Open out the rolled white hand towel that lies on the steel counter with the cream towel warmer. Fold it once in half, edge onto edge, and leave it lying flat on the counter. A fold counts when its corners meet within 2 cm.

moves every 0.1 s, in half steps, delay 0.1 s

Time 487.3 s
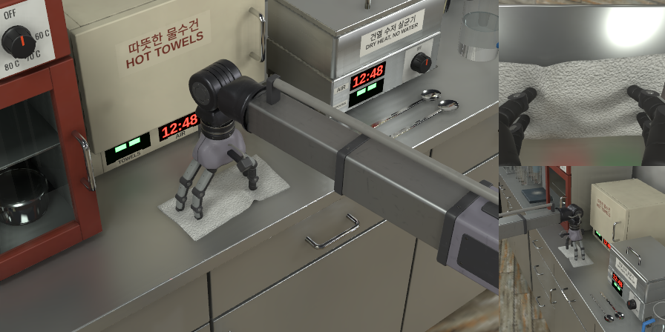C541 R486765540500600500421500438111t519437646i518564646m482580643r482420643e504703523

Rt500515502i500479503m500470508r500529508
Rt500525501i500465501m500460506r500543507
Rt500533499i500452496m500449500r500553500
hold
Rt500514497i500479495m500466496r500535496
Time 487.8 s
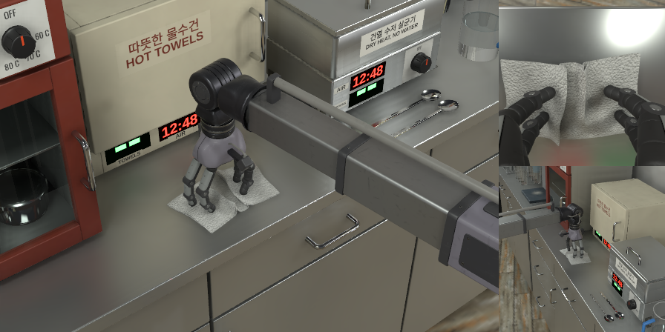C541 R487764540499600501421500438035t519470646i518520645m482535649r482464649e504703523

Rt500480500i500531502m500518498r500483498
Rt500468501i500542503m500541498r500460498
Rt500460499i500543502m500554496r500447496
Rt500471497i500535498m500546492r500456492
Rt500489499i500527497m500530492r500471492
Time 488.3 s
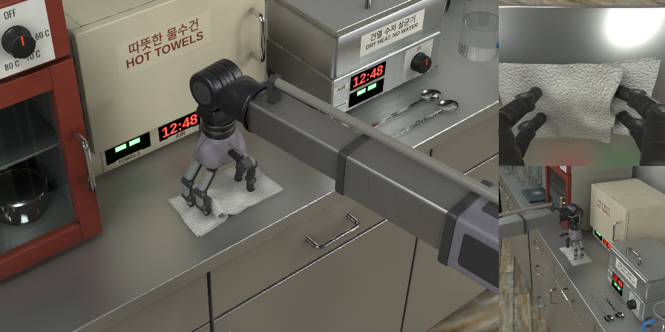C541 R487765540499600499421499438107t519434645i518557646m482570644r482430644e504703523

Rt500498500i500519497m500499501r500499500
Rt500503501i500510498m500485505r500514505
Rt500504501i500497501m500482506r500518506
Rt500505501i500489503r500512504
Rt500505501i500488503m500495502
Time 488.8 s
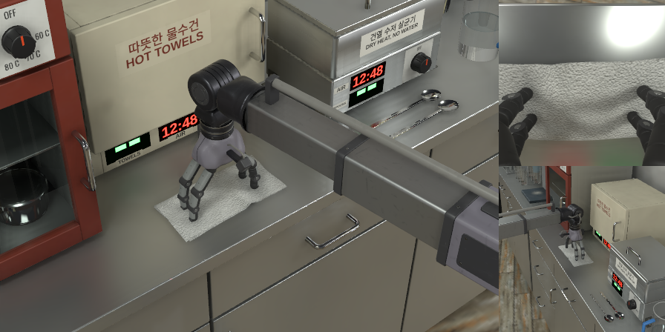C541 R486765540500600500421500438120t519434646i518570645m482566645r482435646e504703523

Rt500505500m500495501r500504501
Rt500504500i500494501
Rm500495501r500503501
Ri500495501r500503501
Rt500501501i500495501
Ri500495501
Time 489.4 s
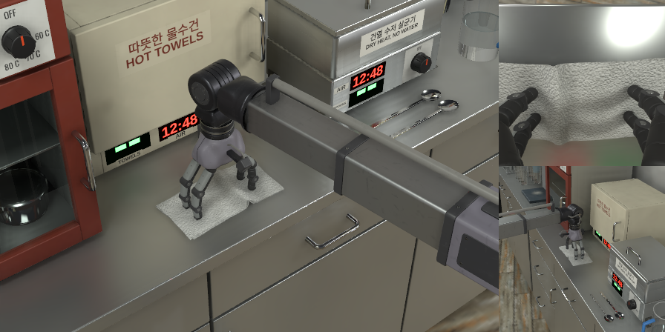C541 R486765540500600500421500438109t519439646i518563646m482562646r482437646e504703523

R500496502i500495501m500497501r500504501
R500494502
R500494500t500499500r500502500
Ri500501500m500501500r500499500
Ri500503500m500502500
Rr500498500
